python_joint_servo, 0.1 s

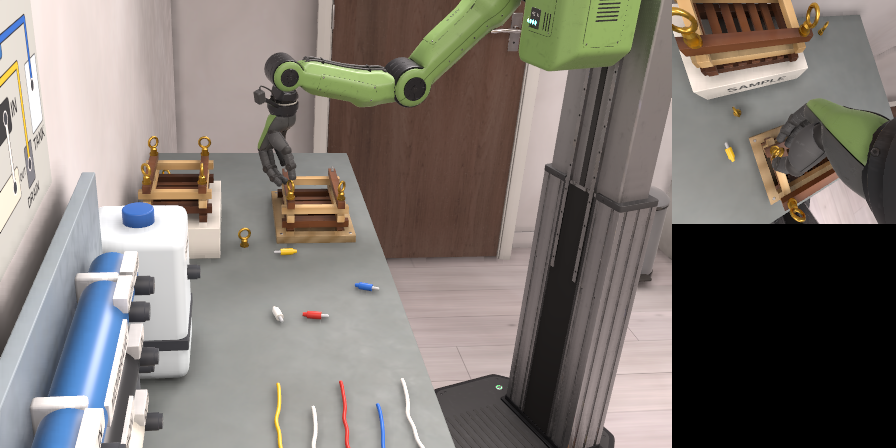R joints 41 4 63 -104 67, 598 -178 136, -21 52 -83, 28 -78 -56, 24, tips 15 27 124, 23 66 125, 6 66 126, -10 40 66. Torso joints 871. Base. Camera 1180 1281 784, -39 -81 -43, -91 42 5
arm.servo_j([0.714, 0.069, 1.100, -1.817, 1.170])
arm.gripper.move(0.024)
arm.move_thumb(0.015, 0.027, 0.124)
arm.move_index(0.023, 0.066, 0.125)
arm.move_middle(0.006, 0.066, 0.126)
arm.move_ring(-0.010, 0.040, 0.066)
torso.move(0.871)
base.move(0.000, 0.000, 0.000)

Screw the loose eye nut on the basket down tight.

arm.servo_j([0.796, 0.054, 0.943, -1.744, 0.689])
arm.move_thumb(0.015, 0.026, 0.124)
arm.move_index(0.023, 0.067, 0.125)
